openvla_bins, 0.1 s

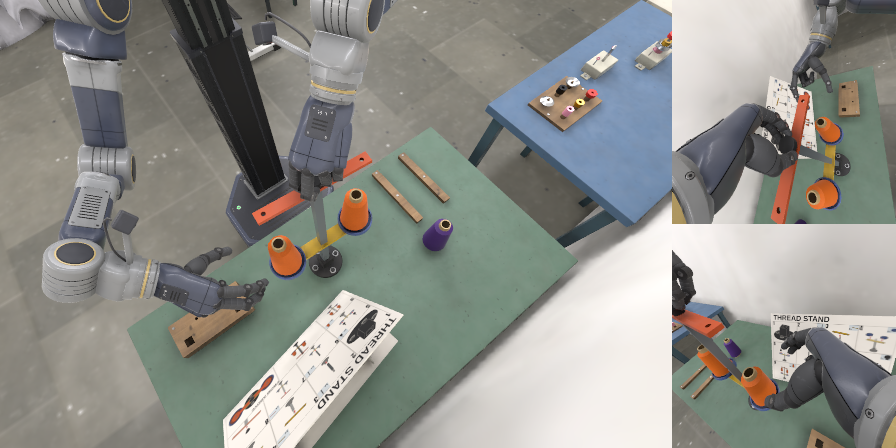R -166 81 586, 52 -20 83, 73 61 -30, 80, tips 15 -1 124, 23 94 126, 6 94 126, -10 40 66, -21 39 60. L -35 -73 525, 1 39 92, 33 -87 37, 22, tips 19 -29 124, 25 -66 125, 6 -65 125, -10 -43 56, -22 -42 51. Base. Camera 900, -1 -40 -92

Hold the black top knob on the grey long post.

128 128 128 128 128 128 213 128 128 128 128 128 128 128 128 128 128 128 128 128 128 128 128 128 128 128 128 128 21 130 139 132 129 123 130 127 123 130 128 128 128 128 128 128 128 128 128
